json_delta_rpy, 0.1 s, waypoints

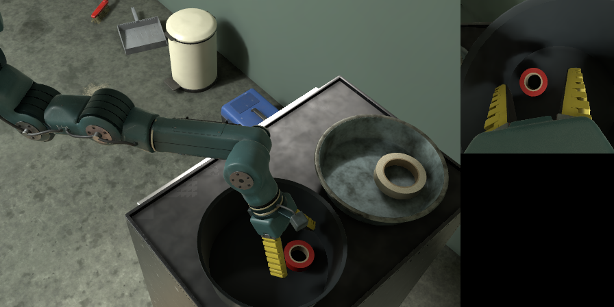R 321 -609 49, 17 -50 -85, -94 -33 0, 92. Base. Camera -74 -879 986, 38 46 -80, 77 -63 1

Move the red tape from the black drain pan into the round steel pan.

{"arm": {"position": {"x": 2.7, "y": -7.0, "z": -22.8}, "rotation": {"roll": 0.0, "pitch": 0.0, "yaw": -0.3}}}
